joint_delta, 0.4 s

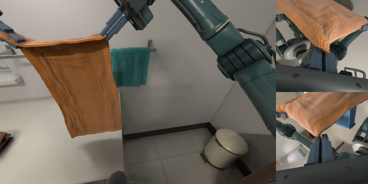R joints 100 19 -56 72 -52 92 59, 441 18 1286, -27 73 -62, 5 -64 -77, 3. L joints 115 51 -84 70 151 -106 36, 440 231 1276, -25 -73 -63, -2 -65 76, 3. Torso joints 395. Base. Camera 118 -13 1336, 79 -12 -60, -15 -99 0

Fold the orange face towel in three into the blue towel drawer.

R501501500501500500502497 L501501500501500500501497 B409500502
